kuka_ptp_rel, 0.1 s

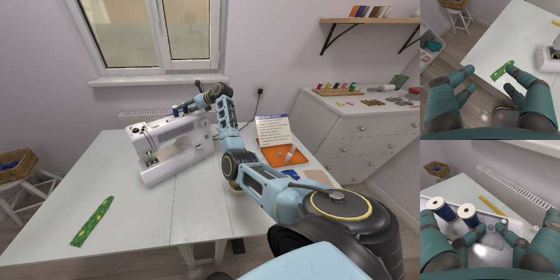R joints 56 9 22 66 24 -76 50, 735 -346 1038, 81 28 -52, 33 -94 0, 112, tips 19 -92 115, 19 92 115, -19 16 131, -19 -14 131. L joints 115 81 -95 134 -107 80 -31, 473 291 1080, 64 5 -77, 9 -100 0, 51, tips 19 34 131, 19 -33 131, -19 -33 131, -19 33 131. Torso joints 664. Base. Head -34 40. Camera 122 -48 1373, 63 -43 -65, -57 -82 0

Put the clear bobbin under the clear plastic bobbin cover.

R: PTP_REL {A1 0.15, A2 0.09, A3 -0.01, A4 0.17, A5 0.00, A6 -0.31, A7 0.11}
L: PTP_REL {A1 0.02, A2 0.08, A3 0.01, A4 0.07, A5 0.01, A6 0.01, A7 -0.01}
L: GRIP(50.7)
